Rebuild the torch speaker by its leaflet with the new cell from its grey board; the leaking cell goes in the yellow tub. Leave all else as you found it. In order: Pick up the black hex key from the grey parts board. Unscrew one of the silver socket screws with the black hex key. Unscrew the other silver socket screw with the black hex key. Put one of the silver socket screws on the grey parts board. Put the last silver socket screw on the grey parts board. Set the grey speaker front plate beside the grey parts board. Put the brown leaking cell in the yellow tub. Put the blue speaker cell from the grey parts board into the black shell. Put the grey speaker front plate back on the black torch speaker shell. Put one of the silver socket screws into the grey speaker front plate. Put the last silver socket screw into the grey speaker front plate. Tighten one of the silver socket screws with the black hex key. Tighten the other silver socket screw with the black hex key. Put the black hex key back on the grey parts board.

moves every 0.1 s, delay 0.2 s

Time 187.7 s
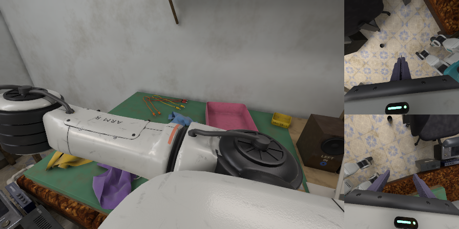C531 R380592275500600500437500578084e448536306 L396584196500600500582500557002e423537129 E427531

R499501502 B501500468
L500500501 B500500461
B500500454
L500500501 B500500448
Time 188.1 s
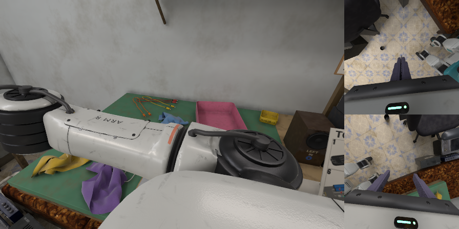C531 R380592275500600500437500578084e447536306 L396584196500600500582500557002e423537129 E427531

R500500501 L499500501 B501500442
B500500436
B500500431
B500500427
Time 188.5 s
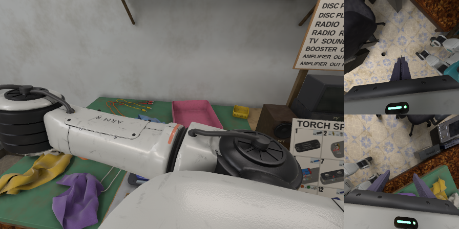C531 R380592275500600500437500578084e447536306 L396584197500600500582500557002e423537130 E427531

B500500424
B500500421
R501500500 B500500419
B500500417
